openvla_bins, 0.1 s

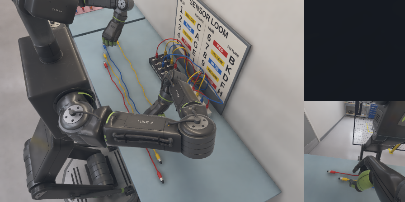R 20 130 883, 18 89 42, -97 23 -6, 12, tips 15 28 125, 15 66 125, 6 43 74, -10 40 66, -21 39 59. L -218 -303 1182, -15 33 93, 53 -77 35, 11, tips 15 -28 124, 15 -65 125, 7 -43 74, -10 -40 66, -21 -39 60. Base. Camera 896, 0 -61 -79

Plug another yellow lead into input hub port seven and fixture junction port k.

127 132 131 121 123 124 31 128 128 128 128 128 128 128 128 128 128 128 128 128 128 128 124 129 133 130 125 143 28 128 128 128 128 128 128 128 128 128 128 128 128 128 128 128 128 128 128
